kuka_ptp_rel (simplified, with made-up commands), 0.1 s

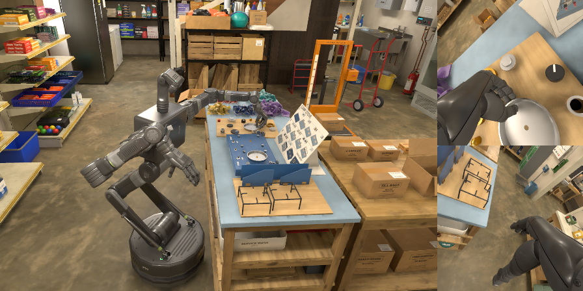R joints 123 85 -77 111 -84 91 -162, 391 -401 243, 0 0 -100, 99 17 0, 96, tips 15 -12 123, 21 106 124, 4 106 125, -13 107 122, -28 104 102. L joints 108 92 -99 79 82 -72 19, 389 652 28, -22 -13 -97, -83 -49 26, 9, tips 15 -35 125, 21 -59 125, 4 -60 125, -12 -60 122, -28 -61 109. Torso joints 235. Base. Camera 919 -1264 962, -35 80 -49, 91 42 3

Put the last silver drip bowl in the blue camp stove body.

L: PTP_REL {A1 -0.14, A2 -0.03, A3 -0.10, A4 0.11, A5 0.00, A6 0.21, A7 0.18}
L: GRIP(0.0)
L: SET_thumb({thumb_x 0.0, thumb_y -1.4, thumb_z 0.0})
L: SET_index({index_x 0.0, index_y 1.1, index_z 0.0})
L: SET_middle({middle_x 0.0, middle_y 1.2, middle_z 0.0})
L: SET_ring({ring_x 0.0, ring_y 1.2, ring_z 0.0})
L: SET_little({little_x 0.0, little_y 1.3, little_z 0.0})
